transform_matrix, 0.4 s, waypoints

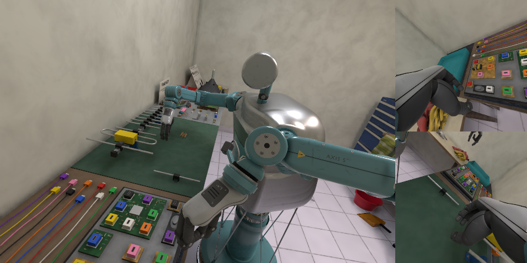R 476 -168 897, 1 -1 -100, 26 97 -1, 26, tips 15 26 124, 24 68 126, 6 67 125. L 385 471 1017, 0 0 -100, -86 -50 0, 21, tips 15 -22 124, 15 -72 125, 7 -43 74. Base. Camera 451 733 1376, -12 -89 -44, -99 7 14
right matrix: -0.965 0.261 0.008 0.476 0.261 0.965 -0.010 -0.168 -0.010 -0.007 -1.000 0.897; gripper: 0.026; thumb: 0.015 0.026 0.124; index: 0.024 0.068 0.126; middle: 0.006 0.067 0.125
left matrix: 0.503 -0.864 0.000 0.385 -0.864 -0.503 0.001 0.471 -0.001 0.000 -1.000 1.017; gripper: 0.021; thumb: 0.015 -0.022 0.124; index: 0.015 -0.072 0.125; middle: 0.007 -0.043 0.074
base: 0.000 0.000 0.000

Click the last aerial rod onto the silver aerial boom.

right matrix: -0.966 0.260 -0.001 0.427 0.260 0.966 -0.005 -0.026 -0.001 -0.005 -1.000 0.859; gripper: 0.027; index: 0.024 0.068 0.125
left matrix: 0.503 -0.864 0.000 0.385 -0.864 -0.503 0.000 0.471 0.000 0.000 -1.000 1.016; index: 0.015 -0.072 0.126
